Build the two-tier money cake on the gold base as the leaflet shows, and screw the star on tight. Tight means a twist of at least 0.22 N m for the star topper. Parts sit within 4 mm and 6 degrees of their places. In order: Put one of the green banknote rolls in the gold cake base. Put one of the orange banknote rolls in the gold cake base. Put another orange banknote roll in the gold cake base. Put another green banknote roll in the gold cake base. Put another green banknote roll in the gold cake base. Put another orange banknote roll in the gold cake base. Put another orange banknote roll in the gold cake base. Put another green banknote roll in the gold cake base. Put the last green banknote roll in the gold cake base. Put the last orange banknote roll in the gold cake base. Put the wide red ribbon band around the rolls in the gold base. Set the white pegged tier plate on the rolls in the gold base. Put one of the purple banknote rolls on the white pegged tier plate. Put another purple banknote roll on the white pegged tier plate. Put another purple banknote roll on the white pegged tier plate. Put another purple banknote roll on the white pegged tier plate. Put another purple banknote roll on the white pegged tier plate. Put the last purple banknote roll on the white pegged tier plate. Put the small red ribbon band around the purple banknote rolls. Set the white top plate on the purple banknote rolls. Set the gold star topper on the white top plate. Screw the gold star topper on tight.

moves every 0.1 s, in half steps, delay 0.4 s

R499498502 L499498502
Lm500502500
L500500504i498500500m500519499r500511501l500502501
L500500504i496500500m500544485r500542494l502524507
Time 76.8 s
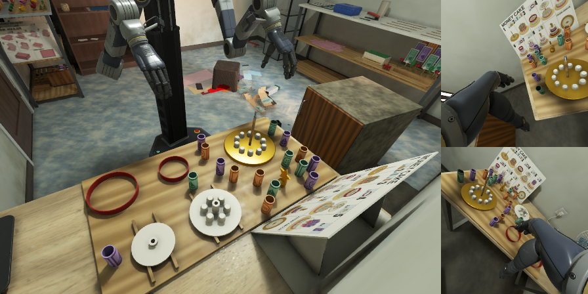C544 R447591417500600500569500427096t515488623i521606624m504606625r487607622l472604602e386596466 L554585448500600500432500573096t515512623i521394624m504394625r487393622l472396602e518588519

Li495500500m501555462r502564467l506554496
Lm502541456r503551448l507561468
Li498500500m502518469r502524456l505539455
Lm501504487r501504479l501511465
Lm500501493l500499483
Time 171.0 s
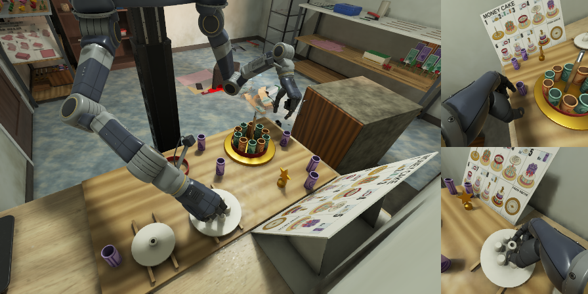C544 R499634329528591532580496441013t515527624i516567625m506543574r490540566l479539559e402592376 L564620427477595478441504581026t515482624i515425625m506457574r490460566l479461560e519625497

Rt500505500i500495500
R499490502t500502499i500498499
R498478503t501512496i502488496m500500498r500500498l500500499
R501458510t502522491i503478491m500500497r500500497l501500497
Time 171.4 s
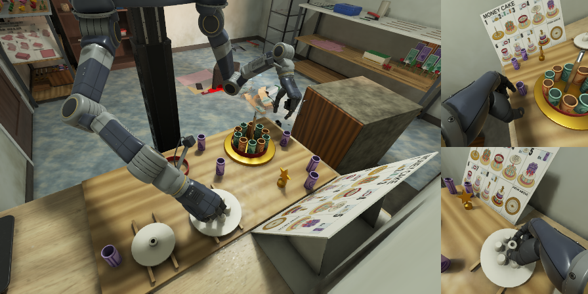C544 R499634329528591532580496441009t515531625i516565626m506543574r490540566l479539559e402592376 L564620427477595478441504581026t515482624i515425625m506457574r490460566l479461560e519625497

R508444521t503528489i505473489
R515438540i505474489m500500497r500500497l501501497e490478489
R526438558m500500497r500500497l501500498e492478490
R532440571500498500500m500500497l500500498e498482492
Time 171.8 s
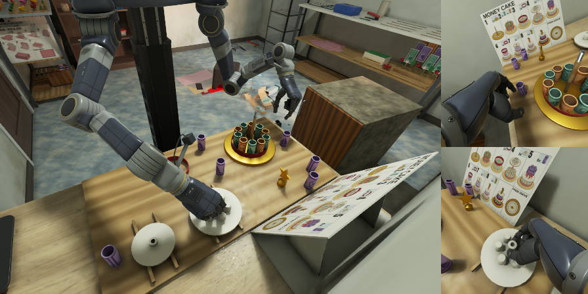C544 R499632330528591532581496441007t515532624i516563625m506544574r490540566l479539559e402592375 L564620427477595478441504581026t515482624i515425625m506457574r490460566l479461560e519625497

R534440579m500500497r500500497l500500498e505482491
R534442579e512480491
R534442579t503527489m500500497r500501497l500501498e520478491
R535442580500498500500e522474490
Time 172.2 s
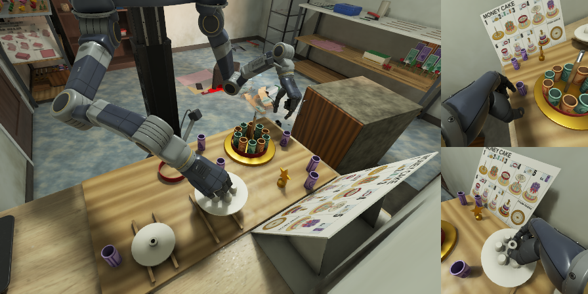C544 R504618339528591532580496441005t515533624i515562625m506544569r490540561l479540555e399588374 L564620427477595478441504581026t515482624i515425625m506457574r490460566l479461560e519625497

R535442580m500500497r500501498l500501498
R535442580
R534442579
R533448581500498500500m500501498r499501499l500501499
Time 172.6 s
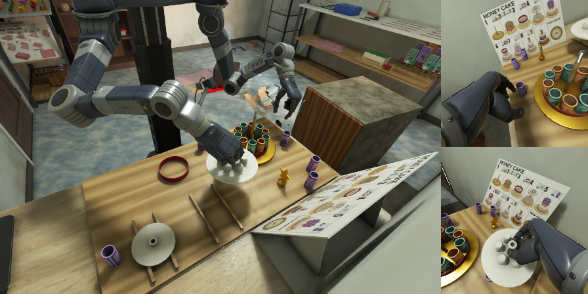C544 R511606357528591532581496441005t515533624i515562625m506544566r490541558l479540553e401584372 L564620427477595478441504581026t515482624i515425625m506457574r490460566l479461560e519625497

R536458583e546468498
R538474587503498499500e550474502
R537490588e551486508
R536502587500498500500e551494512
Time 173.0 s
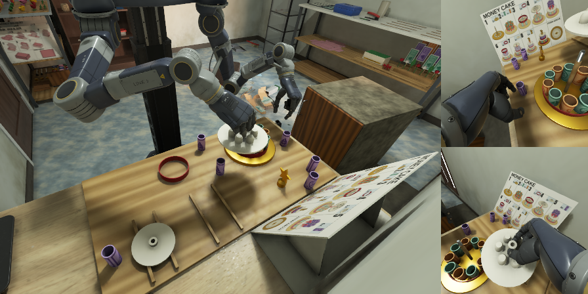C544 R519594374528591532581496442005t515533624i515562625m506544564r490541557l478541552e408577370 L564620427477595478441504581026t515482624i515425625m506457574r490460566l479461560e519625497

R534508579e552496515
R525508560
R515504537
R504500516
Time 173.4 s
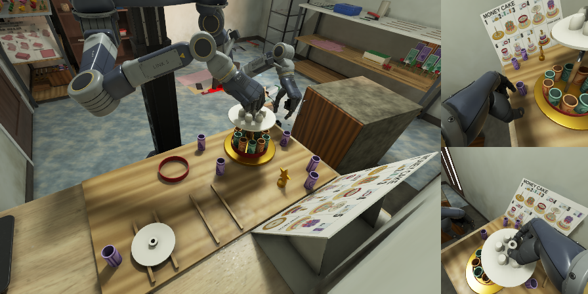C544 R528589393527591533582496443006t515533624i515562625m506545562r490542556l478542551e419572371 L564620427477595478441504581026t515482624i515425625m506457574r490460566l479461560e519625497

R499500506
hold
hold
hold
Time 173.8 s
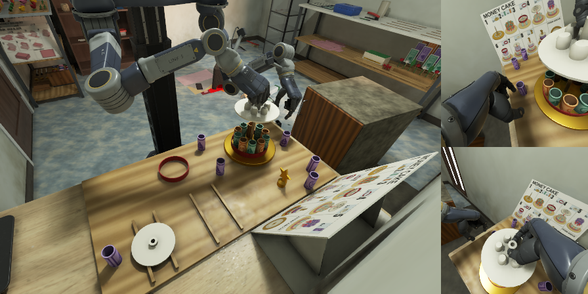C544 R533591404527591533582496443006t515533624i515562625m506545562r490542556l478542551e428572373 L565620427477595478441504581026t515482624i515425625m506457574r490460566l479461560e519625497

R496498500500504500500
R496502500500510500500
R495506501498512499500
R495508501
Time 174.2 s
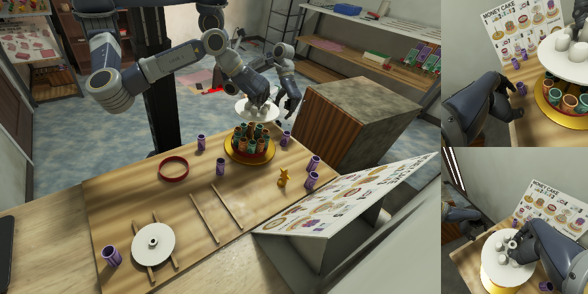C544 R533591404527591533582496443006t515533624i515562625m506545562r490542556l478542551e428572374 L564620427477595478441504581026t515482624i515425625m506457574r490460566l479461560e519625497

R497508501
R498508499
R497510501
hold
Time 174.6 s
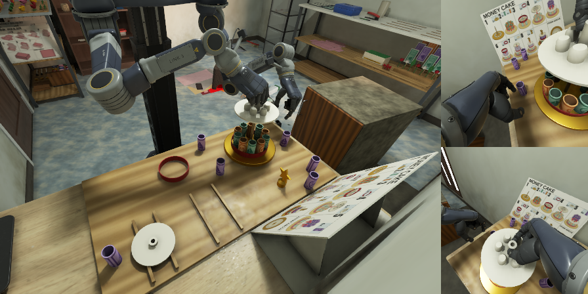C544 R533592404529591531579496439006t515533624i516562625m506545562r490542556l478542551e428572374 L564620427477595478441504581026t515482624i515425625m506457574r490460566l479461560e519625497

hold
R497498501
hold
hold
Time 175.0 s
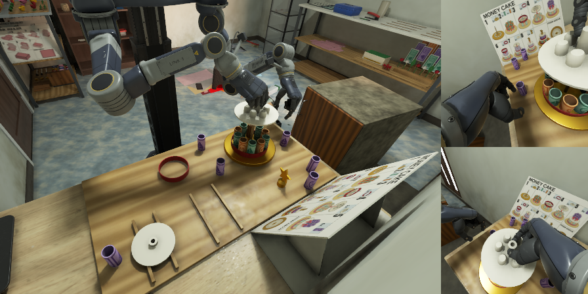C544 R533595404529591530578496438006t515533624i516562625m506545562r490542556l478542551e428574374 L564620427477595478441504581026t515482624i515425625m506457574r490460566l479461560e519625497

R497506501
R497516501
R497530501e495512501
R497546501e487522502
R496558500e487532506
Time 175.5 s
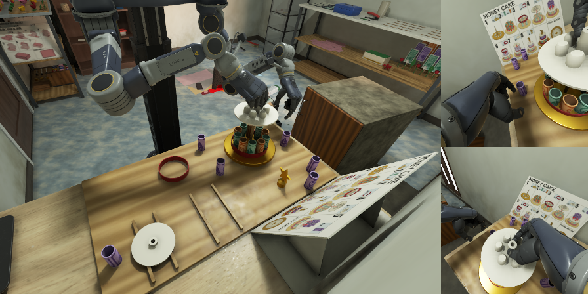C544 R533595404529591530578496438006t515533624i516562625m506545562r490542556l478542551e428574374 L564620427477595478441504581026t515482624i515425625m506457574r490460566l479461560e519625497

R497562501t504527488r500501499e489534507 L497498501
R497558501
R497550501t504524490i504477490
R497534501t501511497i501489497
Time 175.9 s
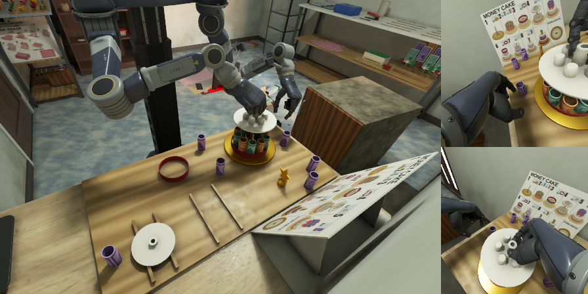C544 R533604404529591531578496438006t515533624i516562625m506545562r490542556l478542551e427577374 L564620427477595478441504581026t515482624i515425625m506457574r490460566l479461560e519625497

R497518501t500499500i500501500r500499500
R497506501t499498500i500502500
R497500501t499497500i500502500
Rt500497500i500503500
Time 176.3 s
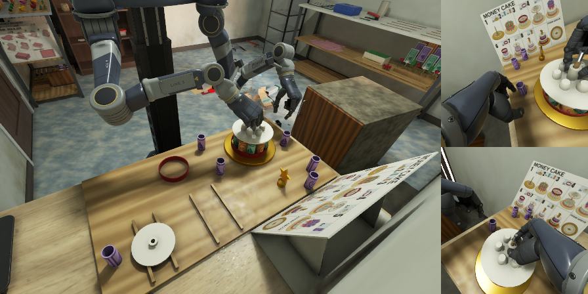C544 R533616404529591531578496438006t516533624i515562625m506545562r490543556l478542551e424584376 L564620427477595478441504581026t515482624i515425625m506457574r490460566l479461560e519625497

Rt500490500i500508500m500499504r500499502l500499501
Rt500491500m500498507r500499506l501498505
Rt500498500i500501500m500498508l500498504
R497488501t500497500i500501500m500500506l501498504
